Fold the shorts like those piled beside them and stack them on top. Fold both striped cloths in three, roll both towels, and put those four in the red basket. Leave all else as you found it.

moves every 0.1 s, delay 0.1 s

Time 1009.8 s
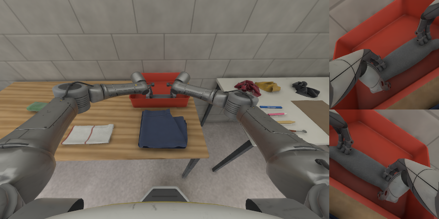C549 R514654412488597478493522597045t514522634i524584635m507582635r489584631e577586327 L470654411513597478495479402045t514478634i525417635m507417635r489417631e410575328 E500549

R500498499i501498501m500502502r500498500 L500498499498501500500m500501501r499499501
R500497499i501498500r500498500 L500497499i500501500m500501501r499499501
R500496499498500500500i500498500m500502501r499498500 L500496499i500501500m500502500r500500501
R500495499i500498500 L500495498499500500500i500501500
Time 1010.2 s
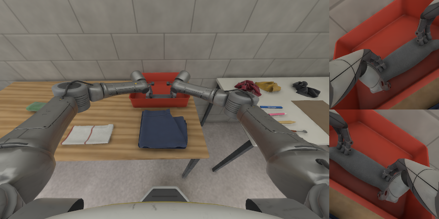C549 R515653411488596477493523597043t514522634i525581636m507581636r489581632e577585327 L470653411513596477494477403043t514478634i525419636m506418636r488418632e411574327 E500549

R500492499i500498500m500502500r500499500 L500492499i500501500m500502500
R500489498i500498499m500501500 L500489499i500502500r500501500
R500487498501500501500 L500487499501500500500m500502500e500493501
R500487499502500501500m500498499 L500486498m500501499r500502499e499493501
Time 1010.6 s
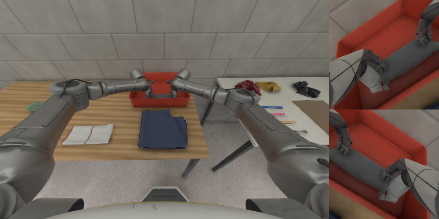C549 R514650411488596476493524597042t514522634i525579635m507582636r489580632e577583327 L470650410512596476494477403042t514478634i525420636m506420636r489418632e410573327 E500549

R501487499m500497499 L500486499502500500500m500500499e500493502
R501487499501500500500 L501487499
R500487499501500500500 L500488499501499500500
R500487499501500500500 L500487499501499500500
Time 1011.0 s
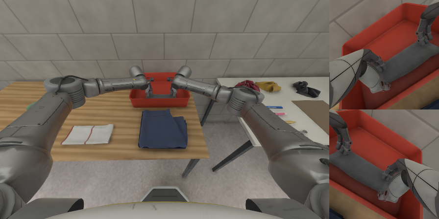C549 R515645411487597478493522597041t514522634i525579635m507579636r489580632e579581327 L470645411513597478494479402041t514478634i525421636m506421635r489420631e408569327 E500549

R500485499503500500500 L500485499503500499500
R500482498506501500500 L501482498506500499500
R501481497507501500500e510495499 L500481497507499500500
R501481497507501500500e510495498 L500481497507499500500
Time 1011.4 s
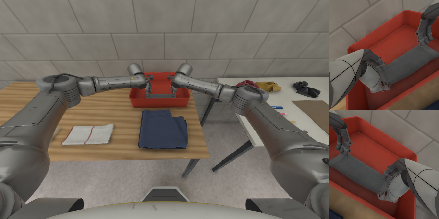C549 R515638411487598484494516599041t514522634i525579635m507579636r489580632e582580327 L470638411513598484495485401041t514478634i525421636m506421635r489420631e405567326 E500549

R501481498507501500500e508497498 L500481497507499500500
R500482498507501501500e507498498 L500482498507499500500
R500488498505501501500 L500487498505499500500
R500494498
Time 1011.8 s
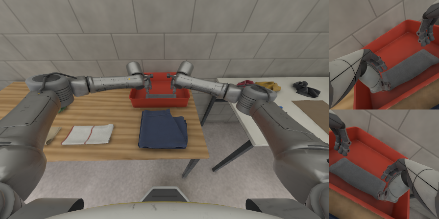C549 R515631411486599494495506600041t514522634i525579635m507579635r489580632e587578326 L470631411513599494496495400041t514478634i525421636m506421635r489420631e400565325 E500549

hold
hold
hold
hold
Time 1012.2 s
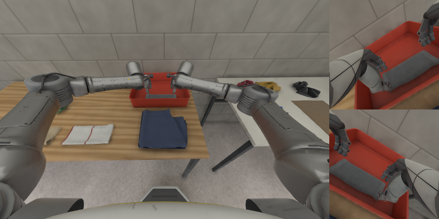C549 R514631411486599494495505600041t514522634i525579635m507579635r489580632e588578326 L470631411513599495497495400041t514478634i525421636m506421635r489420631e399565324 E500549

L501499498
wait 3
R505495490497499500500t500497500i500504500m500503500r500503500 L505494490496501500500t500502500i500497500m500497500r500498500
R509490482493499499500t499494500i500507500m500507500r500506500 L509489482493501500500t499506500i500494500m500494500r500494500
R512486478491499499500t499491500i500510500m500510500r500509500 L511485477492501500500t499509500i500491500m500491500r500491500
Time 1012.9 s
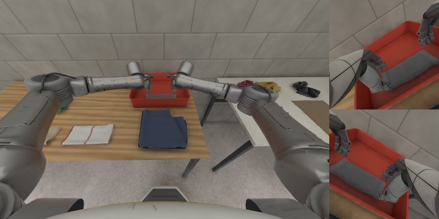C549 R515630410486599493495507600042t514521634i525580635m507580636r489581632e589577326 L471631409513599493496493400042t514478634i525421636m506420635r489420631e399564324 E500549

R512486477491499500500t498489500i500511500m500511500r500511500 L511486477491501500500t498511500i500490500m500490500r500489500
R512486478491498500500t498489500i500511501m500511500r500511500 L510487478491502500500t498511500i500489500m500489500r500489500e505486504
R511488479491498500500i500507500 L510488480491502501500t499508500i500492500m500492500r500492500
R507491487494499500500 L506492486494501501500
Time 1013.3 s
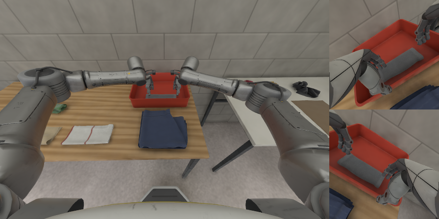C549 R520625401487597481493519598067t512510634i525593635m507593636r489593632e595573325 L475625400514597481494481402066t512490634i525408636m506408635r488407631e399559325 E500549

L503496494
hold
R499499499
hold
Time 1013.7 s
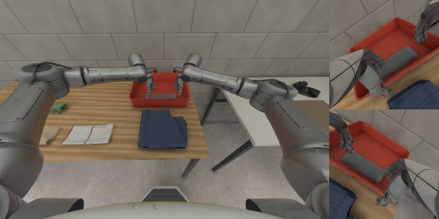C549 R521623397487596475492524597075t511506634i525596635m507597636r489597632e597571324 L476623397513596476494476403074t511494634i525404636m506404635r488403631e400556326 E500549

hold
B500501500
B500505500
B500510500
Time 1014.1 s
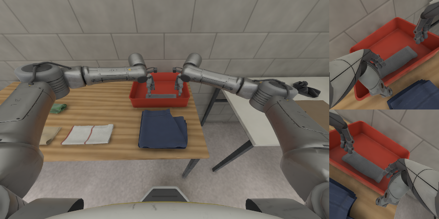C549 R521623397487596475492524597075t511506634i525596635m507597636r489597632e597571324 L476623397512596476494476403074t511494634i525404636m506404635r488403631e400556326 E500549

B500516500
R498499499500500499500 B500522500
B500527500
B500532500
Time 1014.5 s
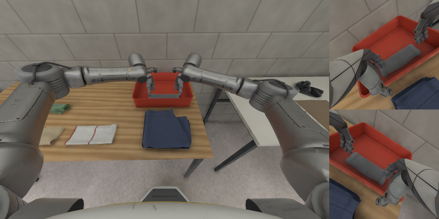C549 R521623397487596475493524597075t511506634i525596635m507597636r489597632e598571324 L476623397512596476494476403074t511494634i525404636m506404635r488403631e401556326 E500549

B500537500
R499499498 B500543500
B500547500
B500552501
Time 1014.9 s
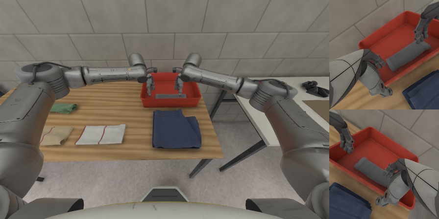C549 R521623397488596475493524597075t511506634i525596635m507597636r489597632e599571324 L476623397512596476494476403074t511494634i525404636m506404635r488403631e402556326 E500549

B500556501
B500560500
B500563500
B500566500
